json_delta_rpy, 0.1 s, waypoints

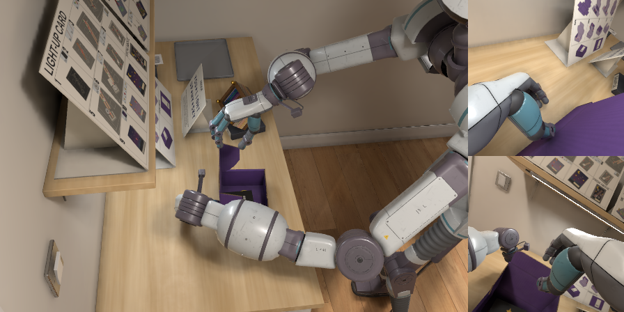R 698 30 1114, 27 7 -96, 96 1 27, 44, tips 22 26 153, 30 91 155, 6 90 154. L 778 39 854, -58 -46 -67, -81 38 44, 51, tips 21 -22 153, 29 -94 154, 6 -94 155. Base. Camera 775 1030 2063, -6 -70 -71, -100 8 1

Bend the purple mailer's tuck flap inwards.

{"right": {"position": {"x": -2.2, "y": -0.2, "z": 1.0}, "thumb": {"thumb_x": 0.1, "thumb_y": -0.3, "thumb_z": 0.0}, "index": {"index_x": 0.0, "index_y": 0.8, "index_z": -0.1}, "middle": {"middle_x": 0.2, "middle_y": 0.4, "middle_z": 0.3}}, "left": {"position": {"x": -1.9, "y": 1.2, "z": 1.0}, "grip": 0.44, "thumb": {"thumb_x": -0.1, "thumb_y": 0.5, "thumb_z": 0.0}, "index": {"index_x": 0.0, "index_y": -0.2, "index_z": 0.0}, "middle": {"middle_x": -0.2, "middle_y": -0.5, "middle_z": 0.3}}, "base": {"forward": 0.0, "left": -0.1, "turn_left": 0.0}}
